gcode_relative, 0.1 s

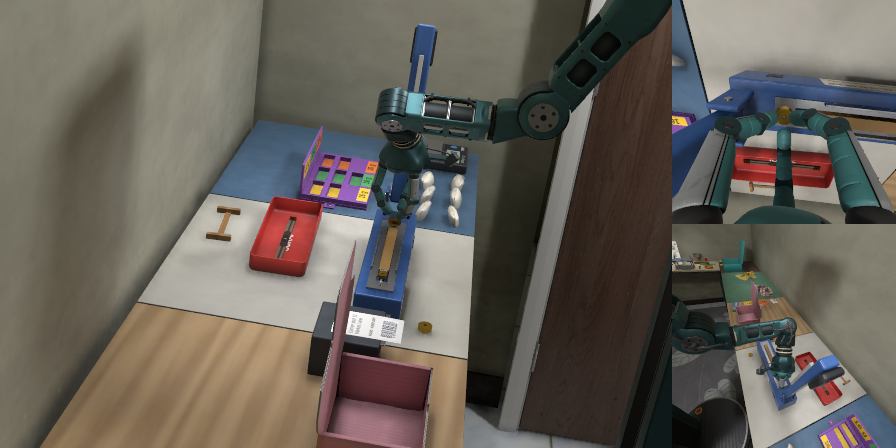R 472 -67 114, 0 -6 -100, 39 92 -6, 16, tips 0 -17 152, 14 8 153, -14 8 153. Base. Camera 356 1818 938, 11 -90 -42, -98 -17 11

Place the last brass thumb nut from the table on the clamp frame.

G91 G1 X-3.8 Y8.2 Z5.0 A0.2 B0.0 C2.2 S31.5
